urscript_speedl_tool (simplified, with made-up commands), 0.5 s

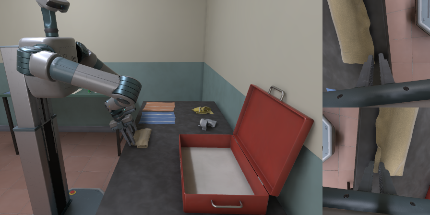R -179 605 1171, 36 93 3, 93 -36 -4, 14. L -190 606 1370, 36 93 -7, -93 36 4, 14. Base. Camera 625, 0 31 95, 100 1 0

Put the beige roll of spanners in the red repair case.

right: speedl(in_tool([-0.001, -0.033, -0.034, 0.23, 0.00, 0.01]), a=5)
right: rq_move(215)
left: speedl(in_tool([-0.002, 0.022, -0.028, -0.22, 0.00, -0.01]), a=5)
left: rq_move(214)
set_base([0.000, 0.000, 0.000])
